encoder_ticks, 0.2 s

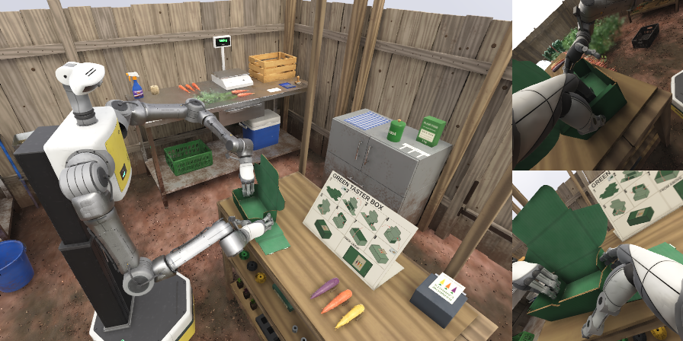R joints 9 16 -7 106 60 -52 37, 623 -118 925, 3 93 -37, 100 -5 -4, 104, tips 7 -22 127, 25 125 128, 7 124 129, -12 123 126. L joints 66 46 -77 95 102 -45 -41, 623 78 914, 0 -2 -100, 1 100 -2, 8, tips 17 -40 133, 22 -66 135, 6 -63 134, -11 -60 129. Torso joints 811. Base. Camera 443 -1024 1822, 17 80 -57, 98 -21 0
2153,2228,1964,3249,2735,1457,2465,104,7,-22,127,25,125,128,7,124,129,-12,123,126,2798,2572,1167,3126,3207,1540,1581,8,17,-40,133,22,-66,135,6,-63,134,-11,-60,129,811,0,0,2048

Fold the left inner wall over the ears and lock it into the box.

2152,2230,1965,3249,2738,1456,2464,104,6,-7,132,25,112,133,7,116,131,-12,122,126,2798,2572,1167,3126,3207,1540,1581,7,17,-41,132,22,-66,135,6,-63,134,-11,-60,130,811,0,0,2048
